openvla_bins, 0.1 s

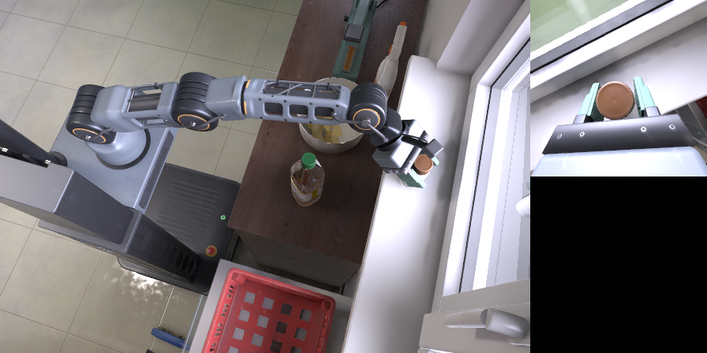R 314 -11 854, 68 61 41, -56 79 -24, 46. Camera 1237, -7 -34 -94

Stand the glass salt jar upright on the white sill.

128 128 128 128 128 128 159
